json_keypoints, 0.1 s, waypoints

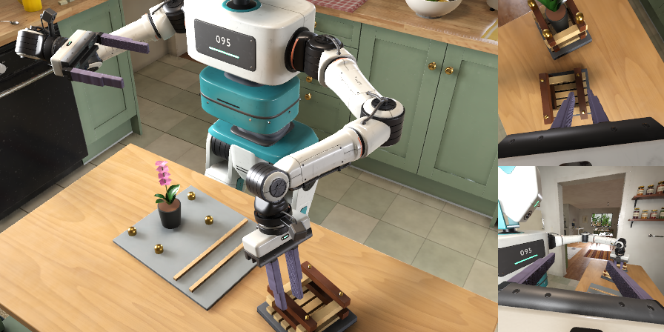R 412 -54 383, -37 93 -7, 93 36 -13, 128. L 545 483 93, 7 27 -96, 97 -26 0, 32. Base. Camera 1130 837 952, -62 -48 -61, -61 80 -1
{"right": {"points": [456.0, -165.1, 391.0, 343.6, -80.0, 392.4, 480.6, -27.5, 372.7]}, "left": {"points": [536.6, 449.9, 208.1, 570.3, 475.9, 93.0, 520.3, 489.1, 92.9]}, "base": [0.0, 0.0, 0.000]}

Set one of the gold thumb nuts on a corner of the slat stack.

{"left": {"points": [521.9, 378.5, 248.7, 573.6, 386.8, 137.2, 522.2, 406.3, 128.7]}}
